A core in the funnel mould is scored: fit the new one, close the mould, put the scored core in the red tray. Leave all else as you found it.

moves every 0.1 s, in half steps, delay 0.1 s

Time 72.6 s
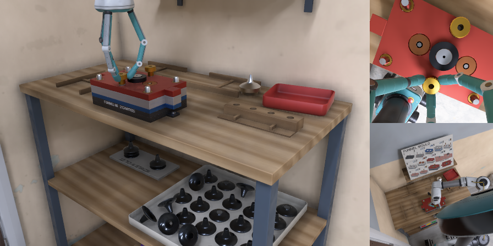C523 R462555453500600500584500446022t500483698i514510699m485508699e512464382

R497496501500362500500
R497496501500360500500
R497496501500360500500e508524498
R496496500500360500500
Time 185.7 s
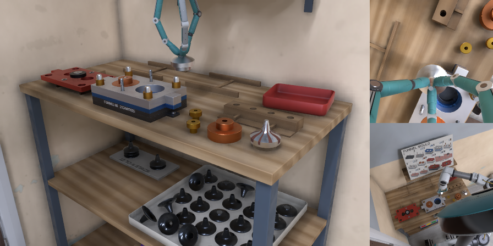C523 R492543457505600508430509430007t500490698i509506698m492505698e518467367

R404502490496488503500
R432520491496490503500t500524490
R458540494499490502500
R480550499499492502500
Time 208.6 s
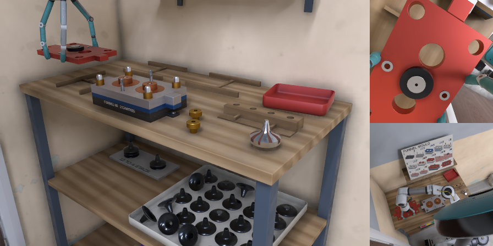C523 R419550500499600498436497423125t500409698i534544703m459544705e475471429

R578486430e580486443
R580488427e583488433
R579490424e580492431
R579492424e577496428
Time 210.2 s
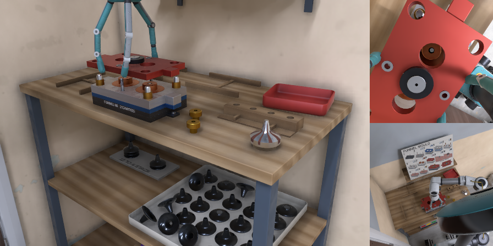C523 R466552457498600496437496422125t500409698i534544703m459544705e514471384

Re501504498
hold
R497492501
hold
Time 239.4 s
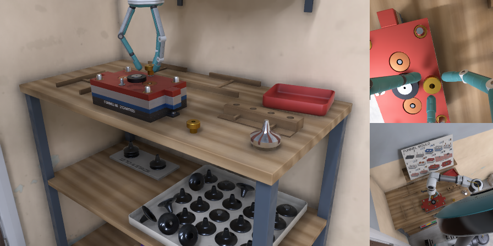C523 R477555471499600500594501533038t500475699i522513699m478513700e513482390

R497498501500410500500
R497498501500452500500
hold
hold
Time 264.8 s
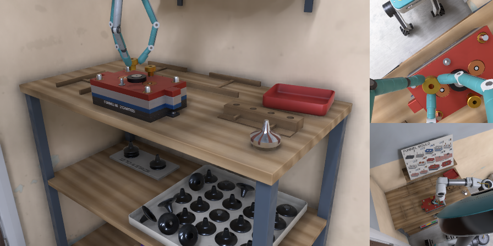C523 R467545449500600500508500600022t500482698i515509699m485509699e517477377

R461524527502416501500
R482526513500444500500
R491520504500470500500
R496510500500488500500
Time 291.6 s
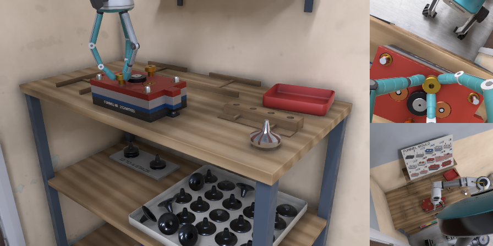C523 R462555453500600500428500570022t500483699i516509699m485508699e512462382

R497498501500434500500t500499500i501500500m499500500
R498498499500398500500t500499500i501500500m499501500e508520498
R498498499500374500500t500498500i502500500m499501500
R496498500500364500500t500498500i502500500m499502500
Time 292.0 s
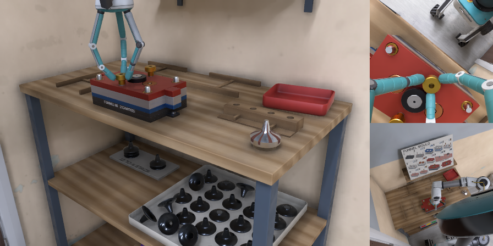C523 R462555453499600500406499534026t500481699i517510699m483509699e513465382

R496498500501362498500t500496500i504502500m496503500
R497500501501362498500t500496500
R498498499501362498500m497502500e509524496
R498498499500360500500t500498501i501501500
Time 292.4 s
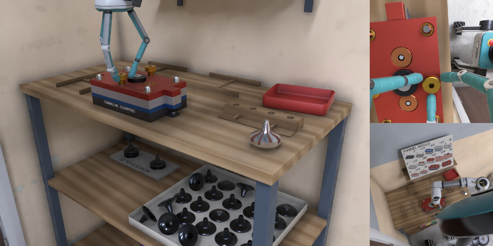C523 R462555453500600500411500454035t500476699i521512699m479512699e514469382

R498498499500360500500
R497498501500362500500e505520498
R496498500500362500500
R496498500501362498500
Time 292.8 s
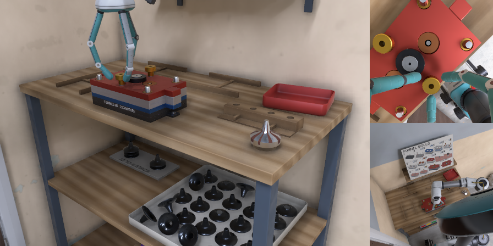C523 R462555453499600500474500403037t500475700i522513700m478512700e515473382

R496498500501360498500
R497498501500362500500e505520498
R498498499500362500500
R498498499500362500500
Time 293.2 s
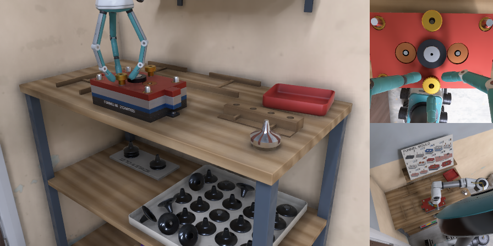C523 R462555453500600500554500416037t500475700i522513700m478512700e515476382

R498498499500360500500e504514497
R497498501500360500500
R496498500500362500500
R496498500500362500500
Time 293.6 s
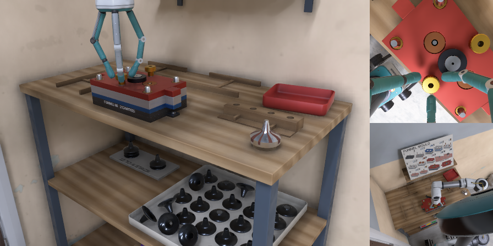C523 R462555453500600500599500484037t500475700i522513700m478512700e516478383

R497498501500362500500
R497498501500362500500e505514496
R497500501500362500500
R497498501500368500500
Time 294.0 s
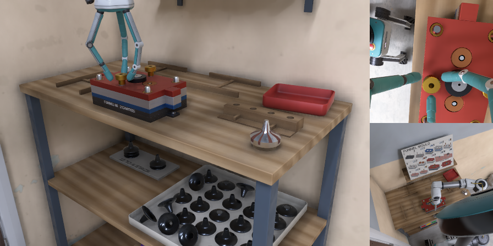C523 R462555453500600500579500562037t500475700i522513700m478512700e516481383

R498498499500406500500
hold
hold
R496498500
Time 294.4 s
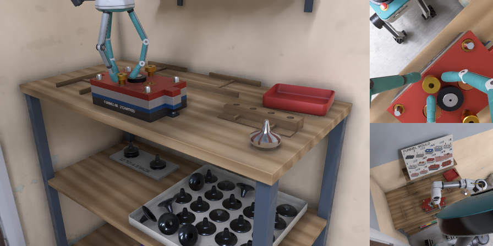C523 R462555453500600500538500592037t500475700i522513700m478512700e516483383

hold
hold
hold
Rt500506500i496497500m504498500
hold
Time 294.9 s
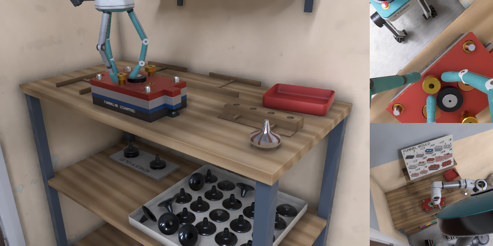C523 R462555453500600500538500592037t500475700i522513700m478512700e516483383

Rt500506500i496497500m504498500
Rt500505500i495498500m504497500
Ri495498500m504497500
Rt500502499i498499499m501499499
Rt500510496i490494496m510494496
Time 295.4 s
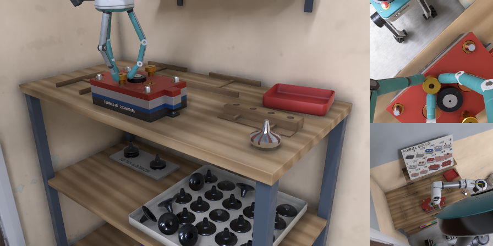C523 R462555453500600500538500592022t500483699i516509699m485509699e516483383

Rt500517494i480488492m520489492
Rt500522492i474485489m526485489
hold
R497498501500522500500
R497498501500564500500i475484489e500490496
R497498501500604500500
R497496501500624500500
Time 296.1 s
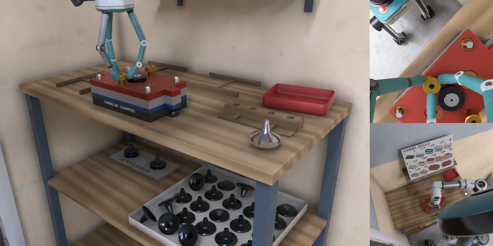C523 R462555453500600500557500582022t500483699i516509699m485509699e516481383

R497498501500630500500
R497498501500632500500
R497498501501632498500e500488496
R497498501500632500500
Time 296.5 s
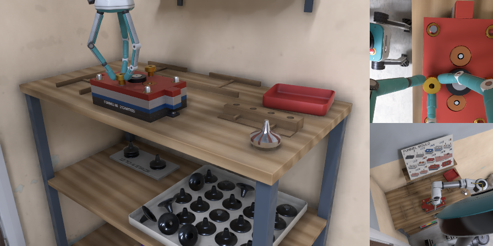C523 R462555453499600500598501519022t500483699i516509699m486509699e516480382

R497496501500632500500
R499496502500632500500e497482496
R499498502498632499500
R497498501498632499500
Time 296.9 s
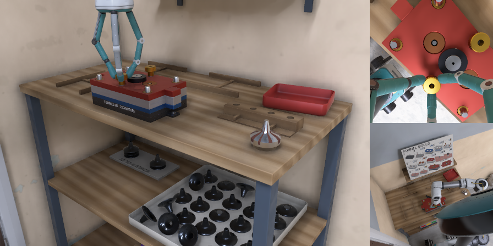C523 R462555453500600500582500443022t500483699i516509699m485509699e515477382

R498498499500632500500
R498498499500632500500e499482493
R498498499500632500500
R498496499500632500500m523485490
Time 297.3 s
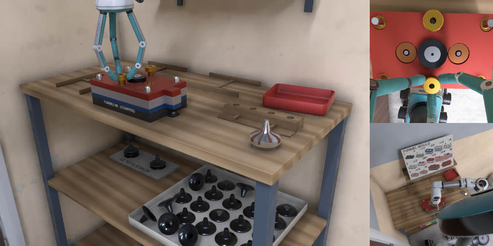C523 R462555453499600500518500402022t500483699i516509699m486509699e515474382

R498498499500632500500
R498498499500630500500
R498498499498630499500e497482496
R498498499498632499500
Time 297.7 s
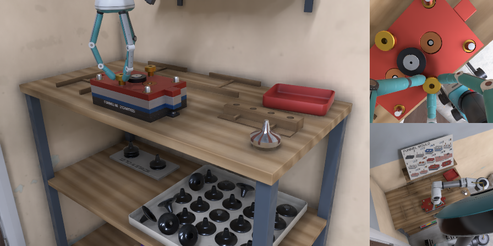C523 R462555453500600500443500418022t500483699i516509699m485509699e514471382

R498498499500632500500
R498498499500632500500e495480497
R496496498500632500500
R496496500500632500500
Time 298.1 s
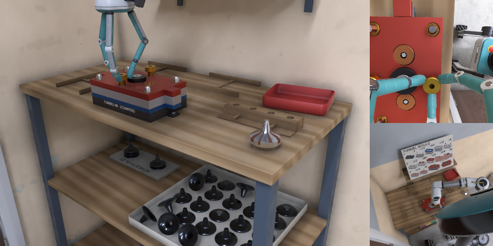C523 R462555453500600500401500483022t500483699i516509699m485509699e513467382

R496498500500632500500e494474499
R496498500500632500500
R496498498500608500500
R496496500500566500500t500520493i473485488m522484490
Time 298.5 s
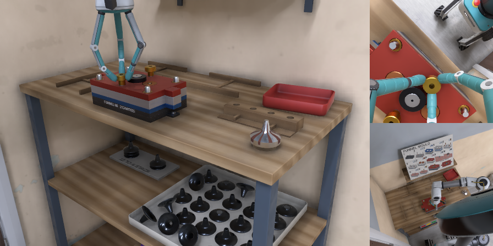C523 R462555453500600500418500558022t500483699i516508699m486510699e512462382

Ri472487488m521481490
hold
Ri472489489m520480490
hold
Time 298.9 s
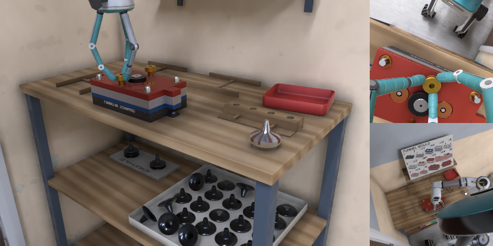C523 R462555453500600500431500573022t500483699i517506699m487511699e511462382

R497498501500494500500t500510497i485495495m510490496
R497498501500484500500t500501500i500499500m501500500
R497498501500454500500t500499500i501500500m499501500
R496498498500416500500t500499500i501500500m499501500
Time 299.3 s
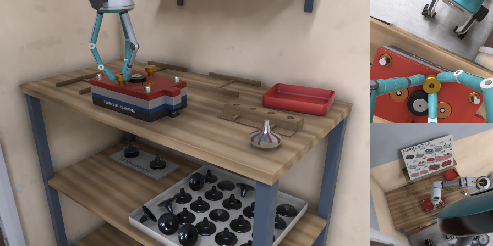C523 R462555453500600500427500568024t500482700i518507699m486511699e512462382

R496498498500386500500t500499500i501500500m499501500
R497498501500370500500t500498500i502501500m498501500e511528497
R497498501500366500500t500494500i504504500m495502500
R497498501500364500500i503504500m495501500
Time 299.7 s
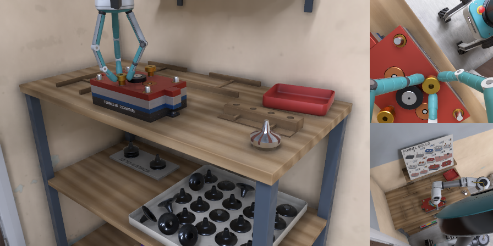C523 R462555453499600500400499509029t500479700i520508700m483512699e513467382

R498498499501364498500i501504500e509524496
R498498499501362498500i500502500
R497498501501388498500
R497498501500432500500
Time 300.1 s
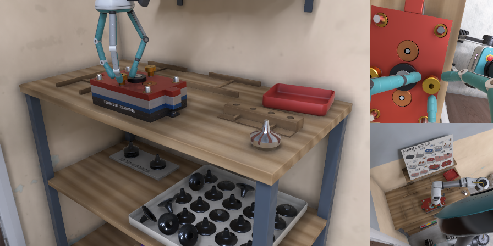C523 R462555453500600500426500433037t500475700i522512700m479513699e514471382

R497498501500472500500m499499500
hold
hold
hold
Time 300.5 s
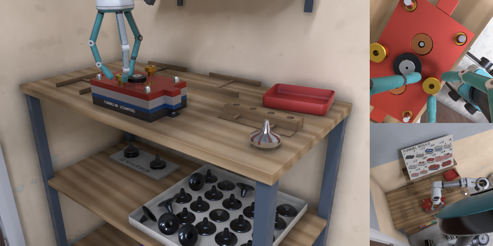C523 R462555453500600500440500420038t500475700i522512700m478512699e515471382

Rt500506500i495498500m505498500
Rt500510500m509495500
Rt500505500i495498500m504498500
Rt500505500i496497500m504497500
Rt500502499i499499499m502499499
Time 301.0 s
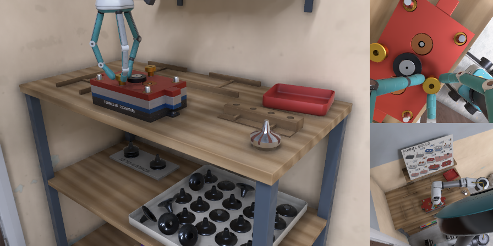C523 R462555453500600500440500420025t500482700i517510700m483510700e515471382

Rt500508498i492495497m510494497
Rt500513495i485491494m517490493
Rt500517494i481489493m521488492
R496498498500520500500
R496498498500558500500i481489493m520488492e496488498
R496496498500570500500t500516494i480489492m520487491
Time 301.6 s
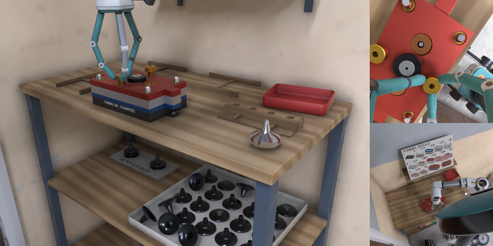C523 R462555453500600500431500427022t500483699i516508699m486510699e514471382

R496496498500552500500t500519494i477489491m522484490
Rt500521493i472490489m522481489
Ri472491489m521480489
Ri471492489m521479489
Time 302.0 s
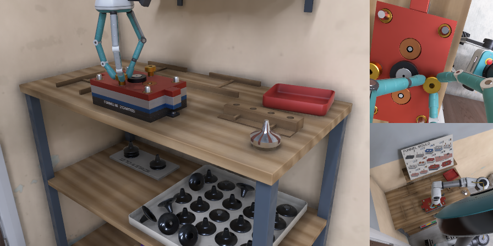C523 R462555453499600500417500445022t500483699i517506699m487511699e514469382

Rm520479489
R498496499500522500500
R498498499500558500500
R498498499498572499500i471493489m520478489
